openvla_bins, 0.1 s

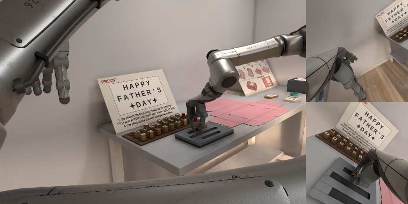R 164 91 918, 4 96 26, -60 -18 78, 7, tips 16 35 134, 17 66 135, 7 49 68, -11 46 60. L -180 -20 442, 5 97 25, 68 15 -72, 104, tips 9 10 133, 25 -112 135, 6 -113 135, -11 -113 131. Base. Camera 364, -5 -97 -25

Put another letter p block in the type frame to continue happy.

128 125 127 128 128 128 34 128 128 128 128 129 128 128 128 131 128 127 130 128 128 128 128 128 128 255 128 128 128 128 128 128 128 128 128 128 128 128 128 128 128
